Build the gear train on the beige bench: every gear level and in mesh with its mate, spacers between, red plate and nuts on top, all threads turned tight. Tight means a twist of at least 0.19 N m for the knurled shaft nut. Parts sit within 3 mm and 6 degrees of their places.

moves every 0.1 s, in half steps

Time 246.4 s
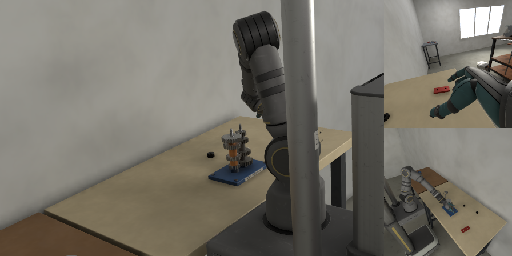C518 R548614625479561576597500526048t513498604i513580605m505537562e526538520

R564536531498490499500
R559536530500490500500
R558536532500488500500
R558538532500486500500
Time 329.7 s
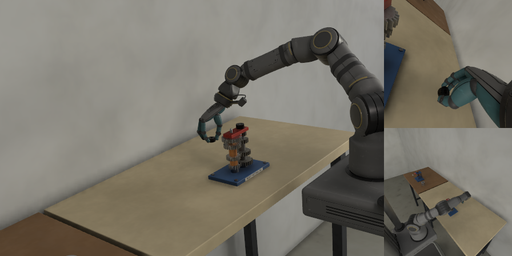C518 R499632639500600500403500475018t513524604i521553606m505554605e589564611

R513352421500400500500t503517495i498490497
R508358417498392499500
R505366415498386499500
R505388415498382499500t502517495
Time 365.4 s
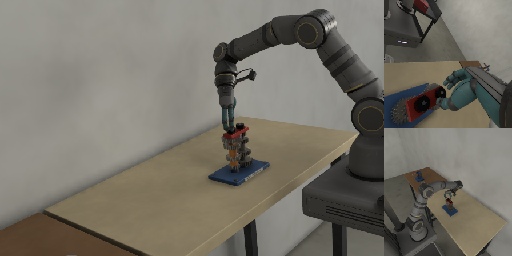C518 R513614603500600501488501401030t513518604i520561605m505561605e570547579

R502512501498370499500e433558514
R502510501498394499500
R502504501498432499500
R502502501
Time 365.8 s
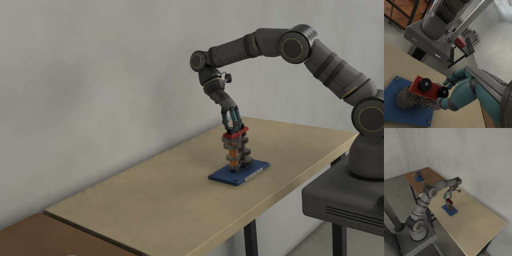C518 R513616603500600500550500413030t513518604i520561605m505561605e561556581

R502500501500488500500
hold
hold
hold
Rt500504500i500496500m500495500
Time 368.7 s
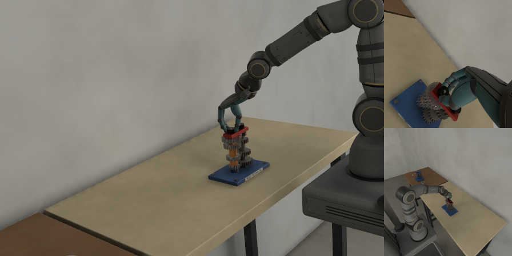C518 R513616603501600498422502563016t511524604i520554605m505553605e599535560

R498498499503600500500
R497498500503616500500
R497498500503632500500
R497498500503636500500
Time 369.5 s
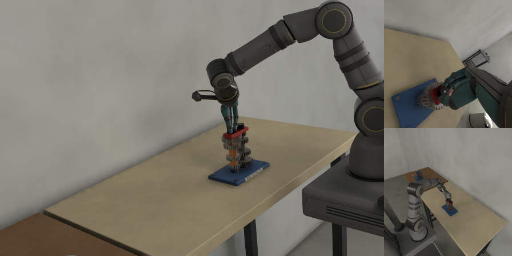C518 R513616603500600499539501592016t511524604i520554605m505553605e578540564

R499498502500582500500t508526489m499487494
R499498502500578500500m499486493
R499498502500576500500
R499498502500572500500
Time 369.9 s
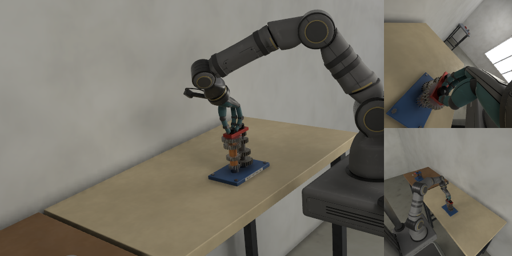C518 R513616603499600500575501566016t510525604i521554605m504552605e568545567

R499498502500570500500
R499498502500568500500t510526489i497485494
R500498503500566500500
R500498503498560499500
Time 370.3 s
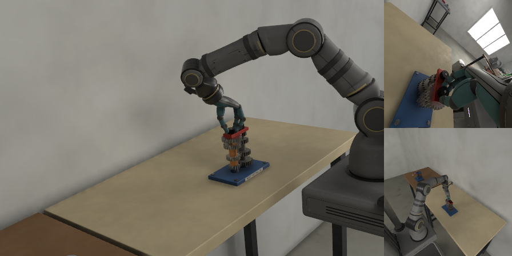C518 R513616603499600500594501533016t510525604i521553605m504553605e562550569

R500498500498554499500
R501498498498538499500t511527488i497487495
R501498498500522500500
hold
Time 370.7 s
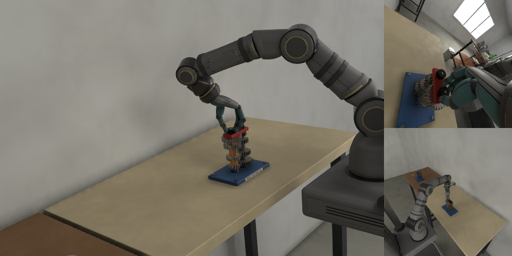C518 R513616603500600500599500510015t510525603i521552605m504554605e559553571

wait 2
Rt510521492i497488496m500488495
R502498501500496500500t504508498i498496499m500495499
R502498501500482500500t500499500i500501500m500501500
R502498501500462500500t500499500i500501500
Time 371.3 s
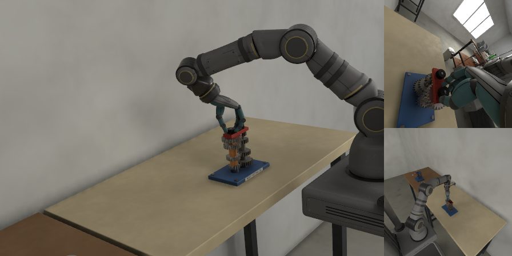C518 R513616603500600500599500512017t509524604i522554605m504554605e560553571

R502498501500444500500t500499500i500502500m500502500
R502498501500436500500t501498500i500502500m500502500
R502498501500450500500t501496500i500505500m500505500
R502498501500470500500t502495500i499504500m501504500
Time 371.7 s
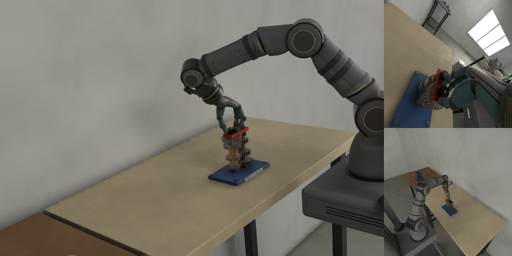C518 R513616603500600500591500542023t510521604i522557605m504557605e563549568

Rt502497501m501503500
hold
Ri499501500m501501500
hold
Rt501500500
hold
R500500503
hold
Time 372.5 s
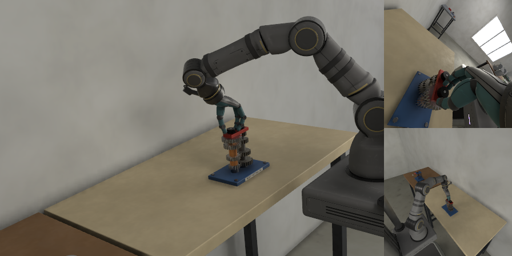C518 R513616603500600500588500547030t512518605i520560605m505560605e564548568

hold
Rt500506500i500496500m500495500
hold
R502500501i500495500m500495500
Ri500495500m500495500
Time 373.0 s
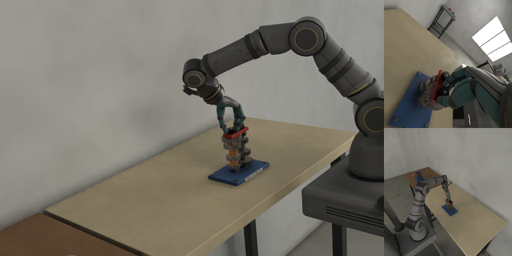C518 R513616603500600500589500547021t513522605i520556605m505556606e564549568

R503500502500502500500t500499500i500495500m500499500
Rt500501499i500499500m500499499
Rt501513496i499496498m500494497
R502500501500502500500t502525491i498491496m499489495
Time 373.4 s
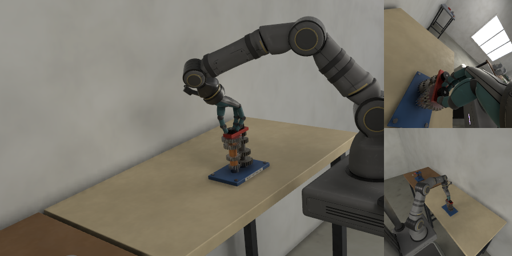C518 R513616603500600500589500546020t513522604i520554605m505555605e564548568

R502498501500516500500t504532487i498487495m499486494
R502498501500530500500t503530487
R502498501500542500500
R502498501500544500500
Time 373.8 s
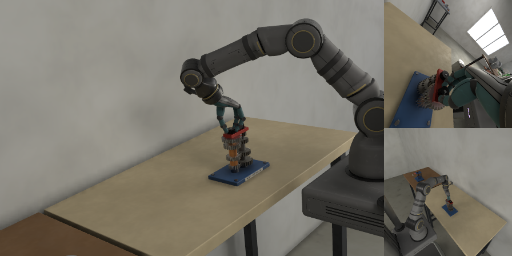C518 R513616603500600500594500534016t511525604i521553605m505554605e562550569

R504498501500538500500i497487496
R504500501500532500500
R503500500500526500500
R503500500500522500500t509529487m499486493
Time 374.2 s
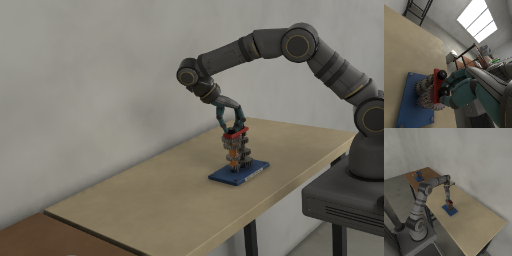C518 R513616603500600501599500516015t508525604i521552605m505554605e560553571

R504498498500518500500
R504498498499516502500
R504498498497514500500t511529487i497488495
R504500498497514500500
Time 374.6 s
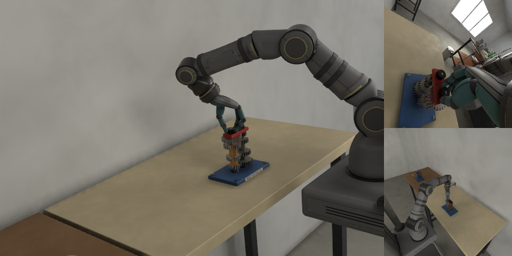C518 R513616603499600501600501507015t507525604i521552605m504554605e559553571

R504500498498514499500
R502498497500512500500t513529487
R502498497500512500500
R503498500500510500500
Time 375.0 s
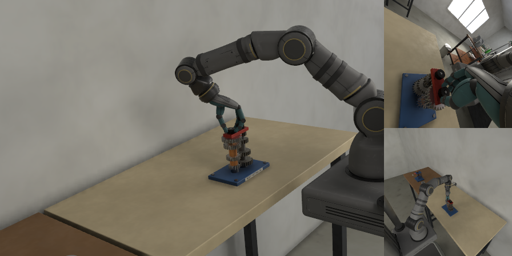C518 R513616603500600500600500501015t507525604i521552605m504554604e558554572

R503498500500510500500
R503498500500508500500t514529487i497486495m501486494
hold
hold
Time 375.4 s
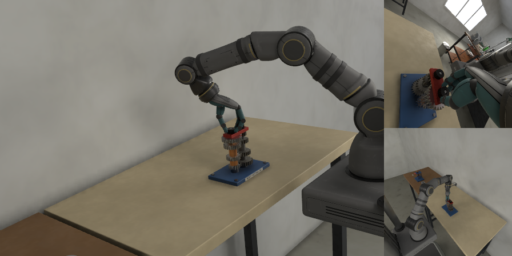C518 R513616603500600500600500497015t508525604i521553605m505554605e558555572

Rt514529487i496485494
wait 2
Rt508516495i499492497m499493497
R503496502t500501500i501500500m500500501
R503490502t500499500i501501500m500501500
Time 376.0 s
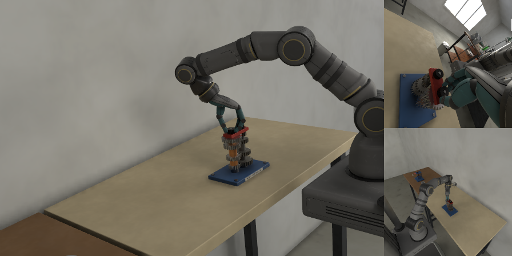C518 R513616603500600500600500496018t508524604i520554605m505554605e558555572

R504482501502496501500t500499500i501501500m500502500
R516464494507476500500t501499500i500502500m500503500
R532448483516452502500t501499500i500503500m500503500
R554442472524426505500t503494500i500506500m500506500
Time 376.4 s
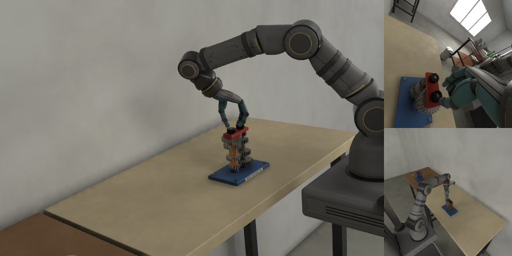C518 R516610602499600505599501511022t508522604i521557605m505557605e562551570

R571446462529410508500t503495500i500505500
R581456459529408511500t503496500m500503500
R582466461526416511500t502499500
R571476467517438510500t502500500
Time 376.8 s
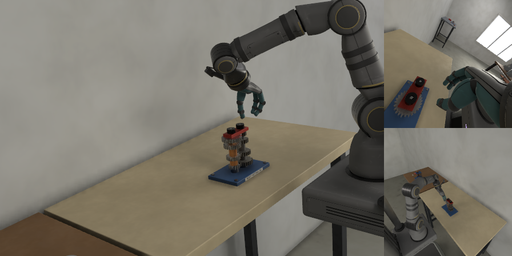C518 R528603596486597518582501557031t512517604i521561605m505561605e586537560

R556482474511460505500
R535488486505480503500i499500500
hold
hold
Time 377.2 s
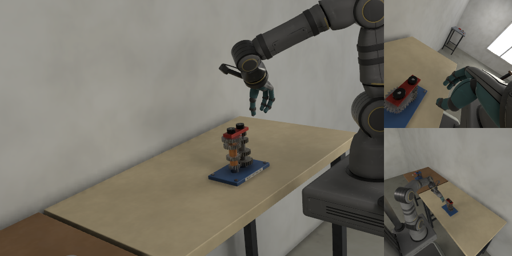C518 R534601593482596519574501568031t513517604i520561605m505561605e599535558

hold
hold
hold
hold
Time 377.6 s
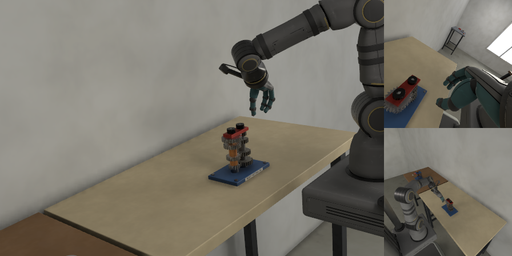C518 R534601593482596519574501567031t513517604i520561605m505561605e600535558

hold
hold
hold
hold
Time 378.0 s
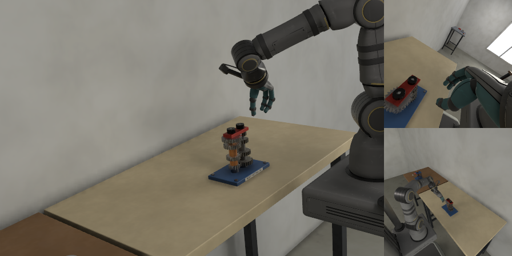C518 R534601593482596519574501567031t513517604i520561605m505561605e600535558

done
